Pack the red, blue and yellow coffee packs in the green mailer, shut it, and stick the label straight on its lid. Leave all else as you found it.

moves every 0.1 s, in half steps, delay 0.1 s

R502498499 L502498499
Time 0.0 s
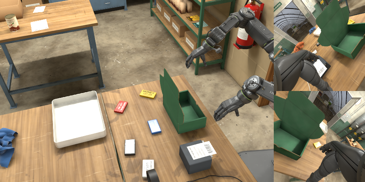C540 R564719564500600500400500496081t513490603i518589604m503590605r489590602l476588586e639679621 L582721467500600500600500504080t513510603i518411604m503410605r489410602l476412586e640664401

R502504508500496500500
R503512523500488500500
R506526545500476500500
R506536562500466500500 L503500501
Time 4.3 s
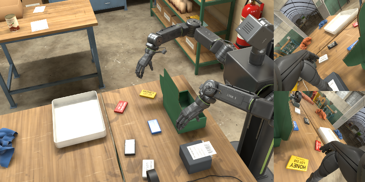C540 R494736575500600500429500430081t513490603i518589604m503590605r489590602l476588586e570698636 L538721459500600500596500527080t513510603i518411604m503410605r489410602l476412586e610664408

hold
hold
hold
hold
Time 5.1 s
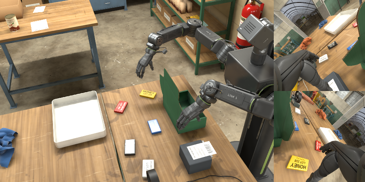C540 R494736575500600500429500430081t513490603i518589604m503590605r489590602l476588586e570698636 L538721459500600500596500527080t513511603i518410604m503410605r489410602l476412586e610664408

Lt499517488i500481487m500482488r500485491l499489491
Lt498511490i500486489m500487490r500485489l498485486
Lt499506494i500492492m500491493
Li500498496r500494494
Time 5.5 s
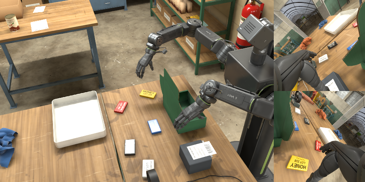C540 R494736575500600500429500430081t513490603i518589604m503590605r489590602l476588586e570698636 L538721459500600500596500527080t512529592i517394595m503393594r489395593l476402578e609664408

Lt502501498i500498496l499497496
Lt502501499i500499498
L500500500500502500500t501498502i500502501m500503502r500503502l501501502
L490506507500510500500t500496503i500504503m500502501r500503503
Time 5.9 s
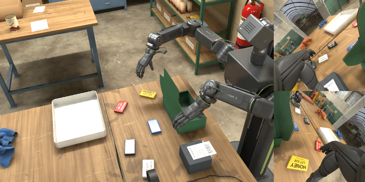C540 R494736575500600500429500430081t513490603i518589604m503590605r489590602l476588586e570698636 L538721459500600500596500527080t512531589i518390590m503389591r489389587l474395571e609664408

L479514516500522500500t500498502i500502502m500502502r500502502
L466522525501534502500t500495503i500502501m500502501
L456526533501544502500t500489507i500506503m500505502
L451530536501548502500t500500501i500501500m500501500
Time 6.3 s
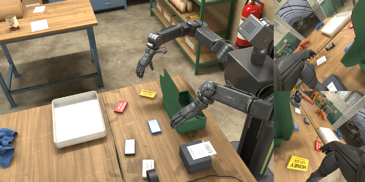C540 R494736575500600500429500430081t513490603i518589604m503590605r489590602l476588586e570698636 L535723461500600500598500518080t513528592i517393593m503392593r489392590l475397572e607665408

L448530537501550502500t500504498i500498499m500499500
L448532537501550502500e452524512
L446532538503550501500e451526515
L445532537503552501500e448530517
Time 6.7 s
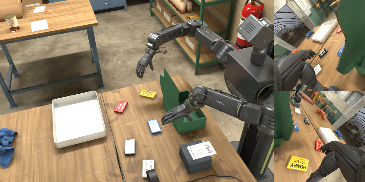C540 R494736575500600500429500430081t513490603i518589604m503590605r489590602l476588586e570698636 L526728467501600500600499490080t513527593i517394593m503393594r489392590l475397572e599669409

L443532538503552501500
L443532538501552502500
L443534538501550502500
L444536539503550501500
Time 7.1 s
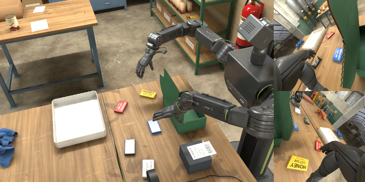C540 R494736575500600500429500430081t513490603i518589604m503590605r489590602l476588586e570698636 L517733474501600500592499462080t513528592i517393592m503392594r489392590l475397572e591675412

L447538540503550501500
L450538543503552501500
L458540543501552502500
L464544547501550502500
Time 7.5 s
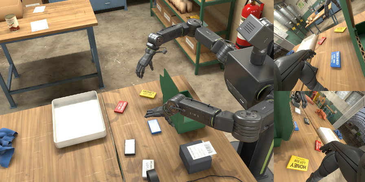C540 R494736575500600500429500430081t513490603i518589604m503590605r489590602l476588586e570698636 L507740480502600501578499437080t513528592i517393592m503392594r489392590l475397572e581684417

L472548549501550502500
L478550553502550504500e453564548
L487552555502550504500e454558554
L492554557499550503500
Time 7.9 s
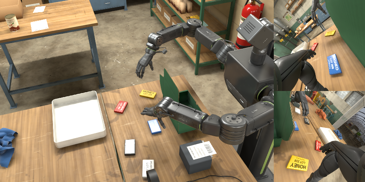C540 R494736576500600500429500430081t513490603i518589604m503590605r489590602l476588586e570698636 L502747489502600500556499417080t513528592i517393592m503392594r489392590l475397572e572695424

L496554556499548503500
L502548549499542503500
L503536539501534502500
L503522523
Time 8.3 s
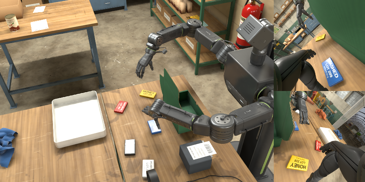C540 R494736576500600500429500430081t513490603i518589604m503590605r489590602l476588586e570698636 L500756498501600500532500405080t513528592i517393592m503392594r489392590l475397572e566704433

L504510512501510502500
hold
hold
hold
